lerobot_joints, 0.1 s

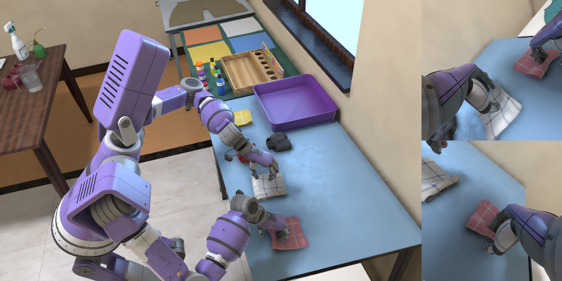R joints 59 31 -49 109 21 -84 49, 499 -100 785, -10 0 -99, 99 5 -10, 39, tips 15 20 124, 21 74 125, 4 74 125, -13 74 122. L joints 99 48 -89 117 39 -62 61, 515 99 863, 3 -1 -100, -95 32 -3, 37, tips 15 -21 125, 21 -72 125, 4 -73 125, -13 -73 121. Torso joints 405. Base. Camera 367 -804 1876, -2 75 -66, 99 -9 -13
{"right_j1.pos": 59.1, "right_j2.pos": 31.2, "right_j3.pos": -48.7, "right_j4.pos": 109.3, "right_j5.pos": 20.9, "right_j6.pos": -83.7, "right_j7.pos": 48.6, "right_grip.pos": 41, "right_thumb_x.pos": 15.2, "right_thumb_y.pos": 19.8, "right_thumb_z.pos": 124.0, "right_index_x.pos": 20.8, "right_index_y.pos": 74.1, "right_index_z.pos": 125.1, "right_middle_x.pos": 4.2, "right_middle_y.pos": 74.0, "right_middle_z.pos": 125.2, "right_ring_x.pos": -12.7, "right_ring_y.pos": 74.5, "right_ring_z.pos": 121.6, "left_j1.pos": 99.2, "left_j2.pos": 48.0, "left_j3.pos": -88.7, "left_j4.pos": 116.7, "left_j5.pos": 39.2, "left_j6.pos": -62.1, "left_j7.pos": 61.0, "left_grip.pos": 38, "left_thumb_x.pos": 15.0, "left_thumb_y.pos": -21.2, "left_thumb_z.pos": 124.6, "left_index_x.pos": 21.0, "left_index_y.pos": -72.5, "left_index_z.pos": 125.5, "left_middle_x.pos": 3.7, "left_middle_y.pos": -73.0, "left_middle_z.pos": 125.3, "left_ring_x.pos": -12.9, "left_ring_y.pos": -73.4, "left_ring_z.pos": 121.1, "t1.pos": 405.0, "forward.pos": 0.0, "left.pos": 0.0, "turn_left.pos": 0.0}

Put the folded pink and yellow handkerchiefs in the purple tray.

{"right_j1.pos": 60.7, "right_j2.pos": 30.7, "right_j3.pos": -47.9, "right_j4.pos": 110.0, "right_j5.pos": 22.1, "right_j6.pos": -85.9, "right_j7.pos": 48.3, "right_grip.pos": 37, "right_thumb_x.pos": 15.3, "right_thumb_y.pos": 20.8, "right_thumb_z.pos": 124.0, "right_index_x.pos": 20.8, "right_index_y.pos": 72.1, "right_index_z.pos": 125.1, "right_middle_x.pos": 4.2, "right_middle_y.pos": 72.0, "right_middle_z.pos": 125.1, "right_ring_x.pos": -12.7, "right_ring_y.pos": 72.4, "right_ring_z.pos": 121.6, "left_j1.pos": 99.2, "left_j2.pos": 48.0, "left_j3.pos": -88.7, "left_j4.pos": 116.7, "left_j5.pos": 39.2, "left_j6.pos": -62.1, "left_j7.pos": 61.0, "left_grip.pos": 38, "left_thumb_x.pos": 14.9, "left_thumb_y.pos": -22.0, "left_thumb_z.pos": 124.6, "left_index_x.pos": 21.0, "left_index_y.pos": -72.4, "left_index_z.pos": 125.5, "left_middle_x.pos": 3.7, "left_middle_y.pos": -73.8, "left_middle_z.pos": 125.4, "left_ring_x.pos": -12.9, "left_ring_y.pos": -73.2, "left_ring_z.pos": 121.2, "t1.pos": 405.0, "forward.pos": -0.1, "left.pos": 0.0, "turn_left.pos": 0.0}
